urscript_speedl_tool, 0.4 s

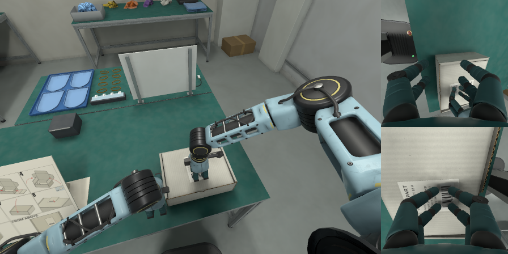R 30 633 289, 0 100 1, 23 1 -97, 16, tips 19 -18 131, 19 14 130, -19 14 131, -19 -14 131. L -111 556 174, -5 96 26, -22 -27 94, 57, tips 18 37 131, 19 -37 131, -19 -37 131, -19 37 131. Base. Head -10 50. Camera 740, 0 77 64, 100 0 0

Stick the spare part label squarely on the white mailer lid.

speedl(in_tool([-0.001, 0.002, -0.002, 0.00, 0.00, 0.00]), a=5) # right
rq_move(212) # right
set_thumb([0.000, -0.003, 0.002]) # right
set_index([0.000, 0.000, 0.000]) # right
set_middle([0.000, 0.000, 0.000]) # right
set_ring([0.000, 0.000, 0.000]) # right
speedl(in_tool([0.096, 0.018, -0.010, 0.21, -0.01, 0.00]), a=5) # left
rq_move(125) # left
set_thumb([0.000, 0.000, 0.000]) # left
set_index([0.000, 0.000, 0.000]) # left
set_middle([0.000, 0.000, 0.000]) # left
set_ring([0.000, 0.000, 0.000]) # left
set_base([0.000, 0.000, 0.000])
set_head([0.00, 0.00])
